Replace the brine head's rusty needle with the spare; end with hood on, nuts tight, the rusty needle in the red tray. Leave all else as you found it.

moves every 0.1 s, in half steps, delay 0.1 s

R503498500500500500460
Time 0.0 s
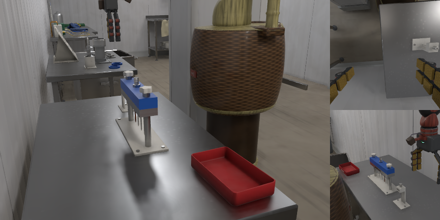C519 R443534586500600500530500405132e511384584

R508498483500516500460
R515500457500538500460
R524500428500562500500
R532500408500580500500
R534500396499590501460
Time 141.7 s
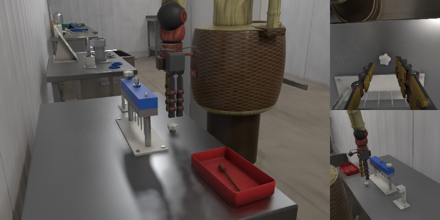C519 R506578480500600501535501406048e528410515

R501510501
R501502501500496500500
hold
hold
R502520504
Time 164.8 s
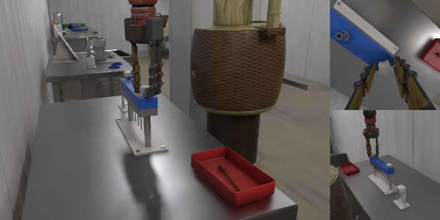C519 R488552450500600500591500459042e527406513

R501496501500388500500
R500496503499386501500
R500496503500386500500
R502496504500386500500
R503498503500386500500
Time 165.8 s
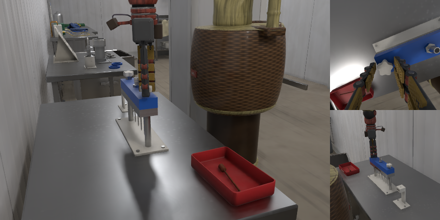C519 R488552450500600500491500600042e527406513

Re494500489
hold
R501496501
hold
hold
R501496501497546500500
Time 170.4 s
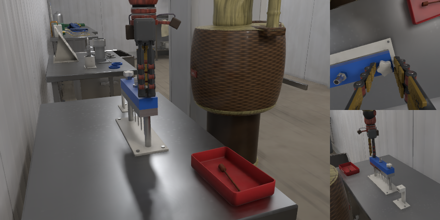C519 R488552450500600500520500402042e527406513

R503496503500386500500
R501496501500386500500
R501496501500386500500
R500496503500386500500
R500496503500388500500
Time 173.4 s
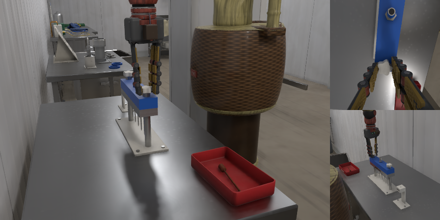C519 R488552450500600500589500546031e527406513

R502498504499606501500
R502498504499606501500
R502498504499606501500
R502498504499606501500
R502498504499606501500
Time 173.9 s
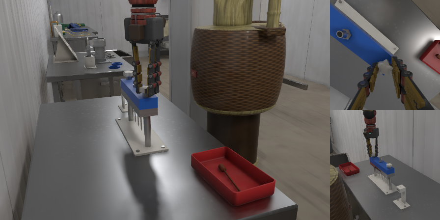C519 R488552450500600500588500453031e527406513

R502498504500606500500
R502498504500606500500
R502498504500606500500
R503498503500606500500
R503498503500606500500
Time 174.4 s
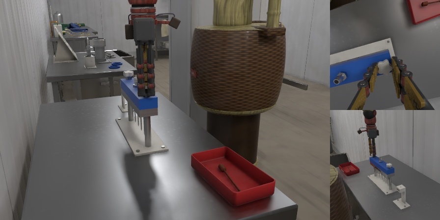C519 R488552450500600500500500400031e527406513

R503498503500606500500
R503498503500604500500
R503498503500594500500
R503498503500580500500
R503498503500564500500
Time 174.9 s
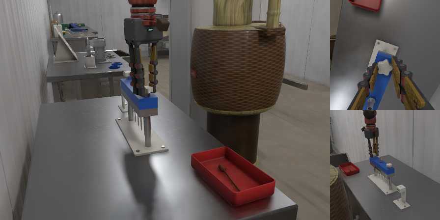C519 R488552450500600500419500441031e527406513

R503498503500552500500
R503498503500540500500
R503498503500530500500
R503498503500518500500
hold
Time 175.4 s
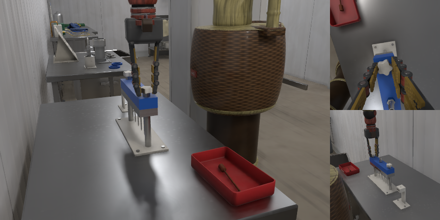C519 R488552451500600500402500481031e527406513

R503498503500504500500
hold
R503498503500502500517
hold
R503498503500502500500
hold
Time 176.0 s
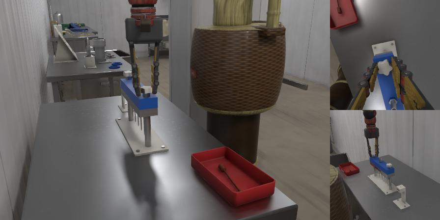C519 R488552451500600500401500484031e527406513

hold
hold
R500490503
R501474501
R503454503500500500540
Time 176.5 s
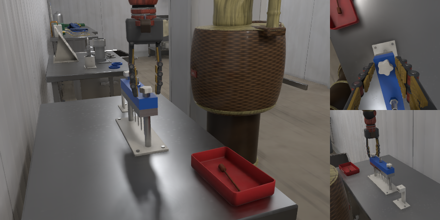C519 R488552451500600500401500484048e527406513

R509432514500500500540
R519420527500500500540
R526416540500500500540
R533422551500500500540
R536428553500500500540
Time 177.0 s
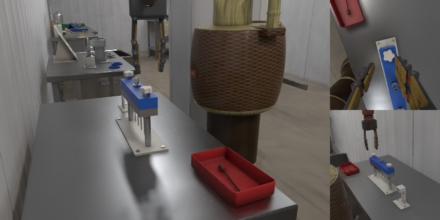C519 R491535455500600500401500485050e533395522

R535434550501500499540
R529446542501500499540
R522460533501500499540
R512480519501500499540
R505492507501500499540
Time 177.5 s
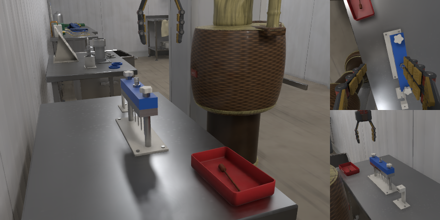C519 R499520466500600499401500485090e542383536

R500498503501500499533
hold
R502496504
hold
hold
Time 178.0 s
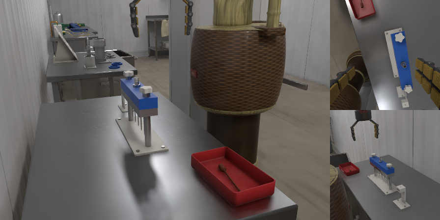C519 R499520467501600500401501485129e542382536

hold
hold
hold
hold
hold
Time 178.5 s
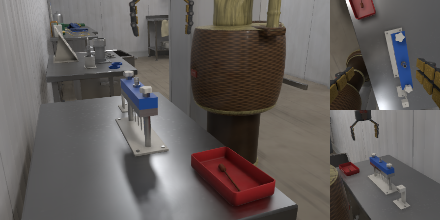C519 R499520467501600500401501485132e542382536

hold
hold
hold
hold
hold
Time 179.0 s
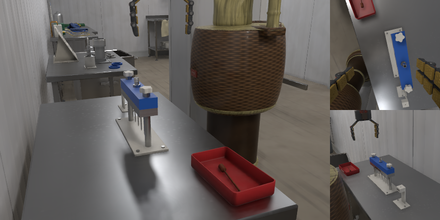C519 R499520467501600500401501485132e542382536

done
